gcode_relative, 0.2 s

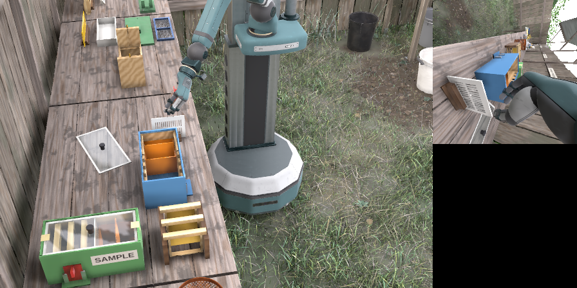R 549 -489 148, -1 -69 -72, 100 -1 0, 24, tips 15 28 124, 21 66 125, 4 66 125. Base. Camera 2140 -597 1222, -77 14 -62, 19 98 -1

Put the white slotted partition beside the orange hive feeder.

G91 G1 X1.6 Y-3.1 Z-24.9 A0.0 B0.0 C0.0 S21.8
M100 (thumb) -0.1 2.1 0.0
M100 (index) 0.0 -2.0 0.0
M100 (middle) 0.0 -2.0 0.0
